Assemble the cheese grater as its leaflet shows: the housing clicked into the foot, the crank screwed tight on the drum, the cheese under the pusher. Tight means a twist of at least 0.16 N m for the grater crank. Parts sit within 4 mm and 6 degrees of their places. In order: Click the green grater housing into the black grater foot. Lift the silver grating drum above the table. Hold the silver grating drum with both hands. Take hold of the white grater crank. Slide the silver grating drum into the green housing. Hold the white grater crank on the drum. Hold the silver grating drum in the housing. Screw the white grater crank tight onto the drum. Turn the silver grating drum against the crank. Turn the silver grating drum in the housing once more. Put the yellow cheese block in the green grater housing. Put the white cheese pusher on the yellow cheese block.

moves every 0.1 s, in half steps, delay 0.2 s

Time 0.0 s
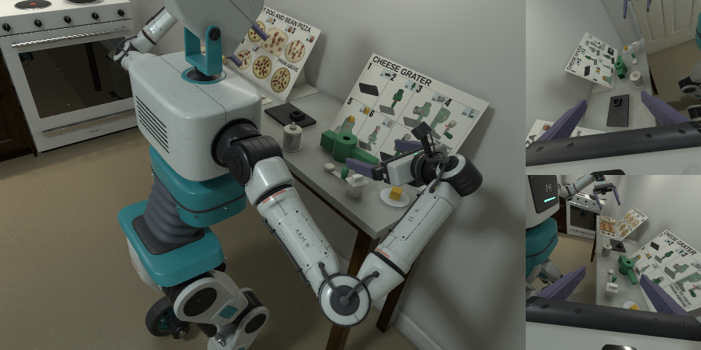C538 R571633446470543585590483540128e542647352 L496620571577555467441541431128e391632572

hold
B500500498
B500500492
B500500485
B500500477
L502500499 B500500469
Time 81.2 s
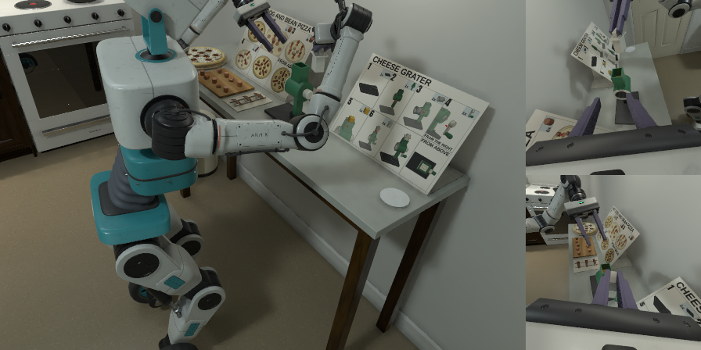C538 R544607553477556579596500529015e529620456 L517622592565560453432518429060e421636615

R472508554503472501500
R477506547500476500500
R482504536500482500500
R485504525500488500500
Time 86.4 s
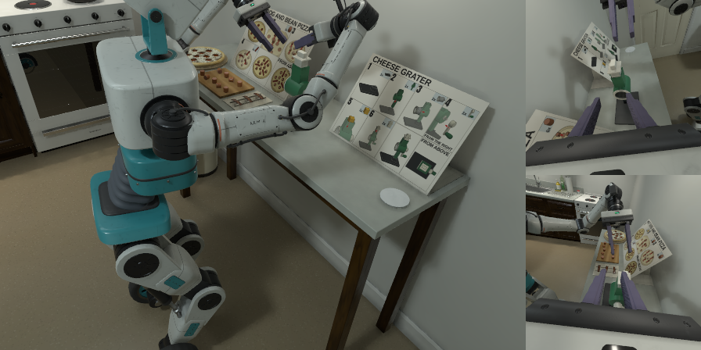C538 R531606554452554570582499557035e527616460 L517622592565559453432518429060e421636615

hold
hold
hold
hold
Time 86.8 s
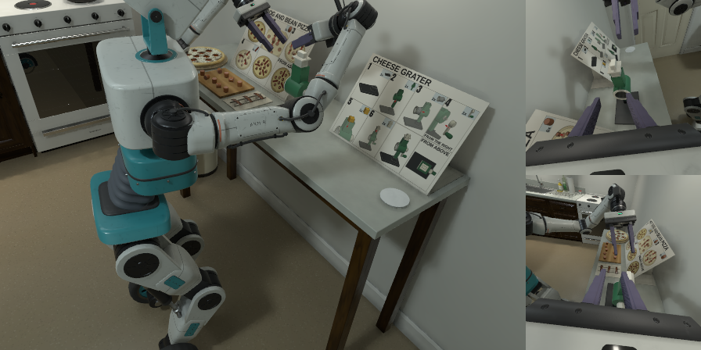C538 R531605553452554569582500557035e527616460 L517622592565560453432518429060e421636615

hold
hold
hold
hold
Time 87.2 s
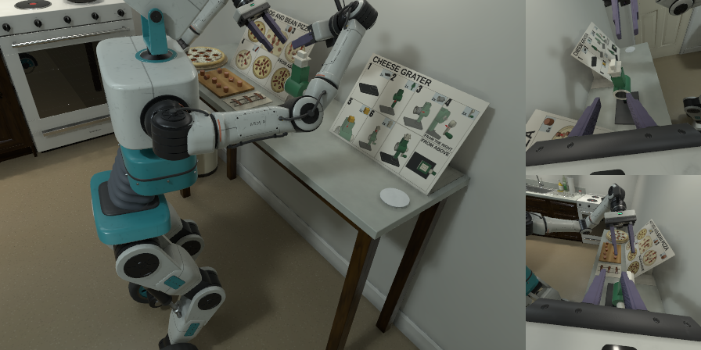C538 R531605553452554569582500557035e527616460 L517622592565560453432518429060e421636615

hold
hold
hold
hold
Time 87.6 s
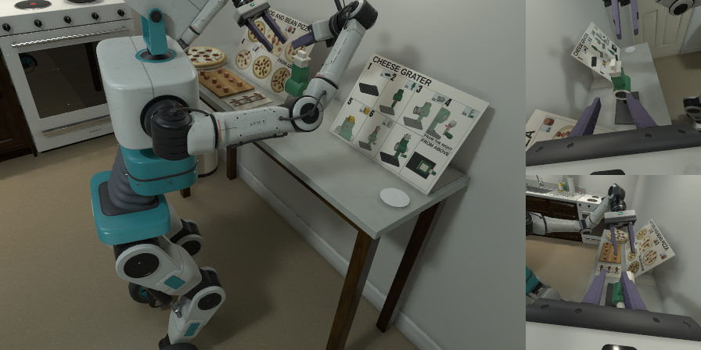C538 R531605553452554569582500557035e527616460 L517622592565560453432518429060e421636615

done
